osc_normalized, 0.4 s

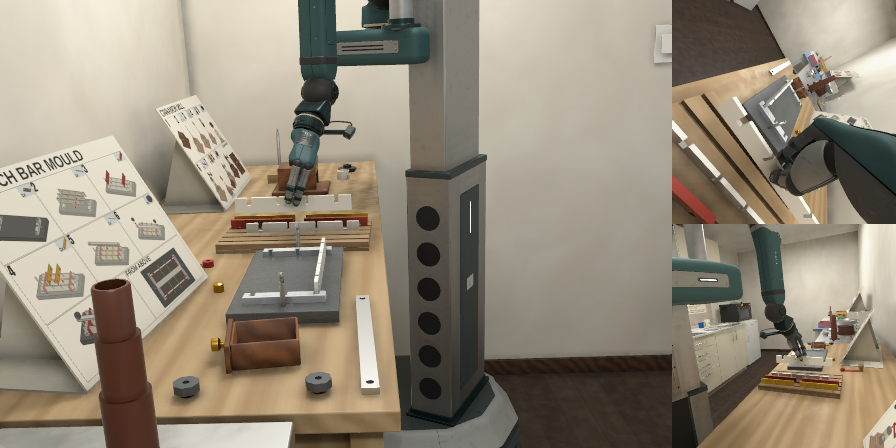R 37 494 101, 28 13 -95, -43 90 0, 1, tips 15 39 124, 21 54 125, 5 55 125. Base. Camera -739 1634 412, 50 -83 -26, -86 -50 -5

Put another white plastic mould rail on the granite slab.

[-0.053, 0.467, 0.200, 0.054, -0.031, 0.056, 1.00, 0.007, 0.024, -0.018, -0.005, -0.019, -0.006, 0.004, -0.006, -0.008, 0.000, 0.000, 0.000]
